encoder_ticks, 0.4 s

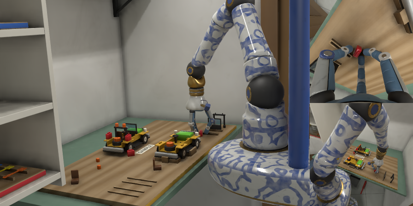R joints 57 28 25 120 -19 36 -37, 380 -230 37, 1 0 -100, 95 31 1, 24, tips 0 -32 147, 12 7 146, -12 7 147. Torso joints 485. Base. Camera -203 1212 471, 46 -86 -20, -89 -46 -6
2700,2365,2335,3409,1833,2460,1624,24,0,-32,147,12,7,146,-12,7,147,485,0,0,2048

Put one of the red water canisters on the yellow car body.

2695,2369,2330,3408,1828,2458,1630,22,0,-29,147,10,6,146,-10,5,147,485,0,0,2048
